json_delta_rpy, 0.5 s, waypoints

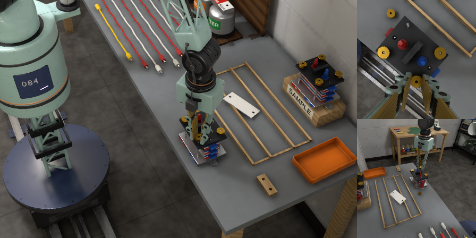R 619 406 139, 0 0 -100, 85 53 0, 24. Base. Camera 1538 -120 1428, -59 29 -75, 45 89 -1

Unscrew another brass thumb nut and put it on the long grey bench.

{"arm": {"position": {"x": 39.5, "y": 5.7, "z": 53.5}, "rotation": {"roll": -0.3, "pitch": -0.2, "yaw": -27.2}, "grip": 0.09}, "base": {"forward": 0.0, "left": 0.1, "turn_left": 0.0}}
